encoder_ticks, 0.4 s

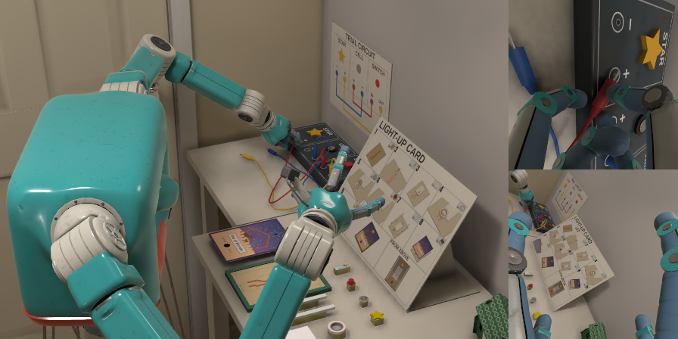R joints 36 46 8 118 106 -66 78, 438 -194 432, 32 94 -11, 94 -33 -12, 126, tips 0 -73 123, 72 0 123, 0 72 123, -72 0 123. L joints 6 89 -37 87 44 -30 -76, 417 708 40, 53 38 -76, 19 82 54, 0, tips 0 25 123, 17 0 123, 0 17 79, -12 0 123. Torso joints 459. Base. Camera 290 -1390 1159, 1 87 -50, 100 -2 -2
2459,2574,2135,3391,3250,1302,2931,126,0,-73,123,72,0,123,0,72,123,-72,0,123,2117,3064,1623,3040,2551,1705,1183,0,0,25,123,17,0,123,0,17,79,-12,0,123,459,0,0,2048

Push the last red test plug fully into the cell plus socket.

2459,2574,2135,3391,3250,1302,2931,126,0,-73,123,72,0,123,0,72,123,-72,0,123,2135,3044,1634,3047,2524,1622,1231,0,0,25,123,17,0,124,0,17,80,-13,0,123,459,0,0,2048
